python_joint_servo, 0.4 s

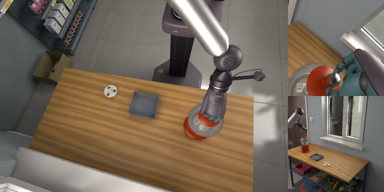R joints 24 43 63 108 90 -45 -96, 552 174 320, 0 0 -100, 100 4 0, 16, tips 16 25 124, 16 69 126, 7 43 67, -10 40 59, -22 39 53. Torso joints 839. Base. Camera 735 27 939, -31 -20 -93, -23 96 -14
arm.servo_j([0.427, 0.753, 1.094, 1.877, 1.573, -0.787, -1.676])
arm.gripper.move(0.016)
arm.move_thumb(0.016, 0.025, 0.124)
arm.move_index(0.016, 0.069, 0.126)
arm.move_middle(0.007, 0.043, 0.067)
arm.move_ring(-0.010, 0.040, 0.059)
arm.move_little(-0.022, 0.039, 0.053)
torso.move(0.839)
base.move(0.000, 0.000, 0.000)

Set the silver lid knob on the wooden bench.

arm.servo_j([0.064, 0.822, 0.921, 1.611, 1.810, -1.389, -0.991])
arm.gripper.move(0.021)
arm.move_thumb(0.015, 0.024, 0.125)
arm.move_index(0.015, 0.072, 0.126)
arm.move_middle(0.006, 0.043, 0.074)
arm.move_ring(-0.010, 0.040, 0.065)
arm.move_little(-0.021, 0.039, 0.058)
